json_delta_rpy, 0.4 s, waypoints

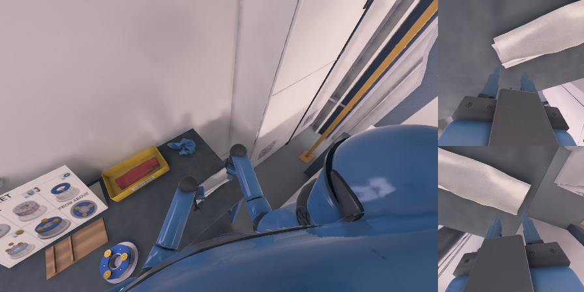R 435 -245 64, 1 8 -100, 70 -71 -5, 46. L 375 -23 64, 4 -7 -100, -26 -96 5, 46. Base. Camera 98 -28 888, 54 -22 -81, -38 -92 0

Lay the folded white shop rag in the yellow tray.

{"right": {"position": {"x": 32.5, "y": 8.7, "z": -9.3}, "rotation": {"roll": -0.8, "pitch": 2.5, "yaw": -25.4}}, "left": {"position": {"x": 32.7, "y": 8.7, "z": -10.0}, "rotation": {"roll": -0.7, "pitch": 2.2, "yaw": 25.1}}, "base": {"forward": -0.2, "left": -0.1, "turn_left": 0.0}}
